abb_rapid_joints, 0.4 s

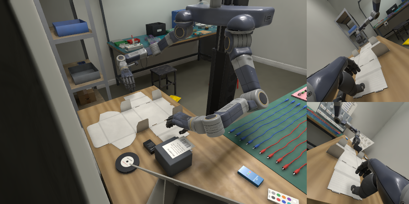R joints 66 58 -81 65 121 -80 -92, 484 -255 62, 8 42 -90, 15 89 43, 37, tips 15 21 124, 21 73 125, 4 73 125, -12 73 122, -28 75 109. L joints 62 48 -60 65 102 -91 -88, 484 256 63, 8 -43 -90, -16 89 -43, 36, tips 15 -21 125, 21 -72 126, 4 -73 125, -12 -73 122, -27 -75 109. Torso joints 541. Base. Camera 879 787 637, -39 -75 -54, -86 51 -7
T_ROB_R: MoveAbsJ [66.3,58.5,-81.1,64.8,120.9,-80.5,-92.1], vmax, fine, tool0;
T_ROB_R: g_MoveTo 36.7;
T_ROB_R: Set_thumb [15.0,21.0,124.4];
T_ROB_R: Set_index [21.0,72.6,125.1];
T_ROB_R: Set_middle [4.0,72.9,124.9];
T_ROB_R: Set_ring [-12.4,73.1,121.8];
T_ROB_R: Set_little [-27.6,75.2,109.5];
T_ROB_L: MoveAbsJ [61.7,47.5,-59.7,64.7,102.5,-91.4,-87.9], vmax, fine, tool0;
T_ROB_L: g_MoveTo 36.4;
T_ROB_L: Set_thumb [15.0,-21.1,124.5];
T_ROB_L: Set_index [21.0,-72.4,125.6];
T_ROB_L: Set_middle [4.1,-72.7,125.1];
T_ROB_L: Set_ring [-12.4,-73.0,121.7];
T_ROB_L: Set_little [-27.5,-75.2,109.4];
Set_torso [540.9];
Set_base [0.0,0.0,0.0];

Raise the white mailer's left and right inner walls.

T_ROB_R: MoveAbsJ [65.4,58.5,-80.5,60.4,120.9,-82.5,-95.3], vmax, fine, tool0;
T_ROB_R: g_MoveTo 36.9;
T_ROB_R: Set_thumb [15.1,20.9,124.4];
T_ROB_R: Set_index [21.0,72.7,124.9];
T_ROB_R: Set_middle [4.0,72.6,124.9];
T_ROB_R: Set_ring [-12.5,72.9,121.8];
T_ROB_R: Set_little [-27.5,75.1,109.4];
T_ROB_L: MoveAbsJ [61.2,48.5,-59.3,60.5,102.2,-92.4,-91.2], vmax, fine, tool0;
T_ROB_L: g_MoveTo 36.0;
T_ROB_L: Set_thumb [15.1,-21.0,124.5];
T_ROB_L: Set_index [20.9,-72.9,125.3];
T_ROB_L: Set_middle [4.1,-72.7,125.2];
T_ROB_L: Set_ring [-12.4,-73.2,121.7];
T_ROB_L: Set_little [-27.4,-75.1,109.4];
Set_base [-0.2,0.1,0.0];
